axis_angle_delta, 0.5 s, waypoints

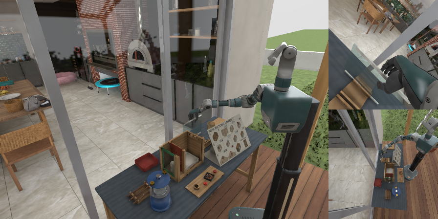R 512 -499 963, 10 -5 -99, 90 -43 12, 30, tips 15 25 124, 21 70 125, 4 69 125, -12 70 122, -28 72 109. Base. Camera 551 1032 1803, 13 -89 -43, -99 -12 -5

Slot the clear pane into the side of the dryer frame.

position: 0.0 0.0 -3.3; rotation: -0.55 -0.84 0.00 0.1; thumb: 0.0 0.0 0.0; index: 0.0 0.0 0.0; middle: -0.1 -0.1 0.0; ring: 0.0 0.0 0.0; little: 0.0 0.0 0.0
base: 0.0 0.0 0.0
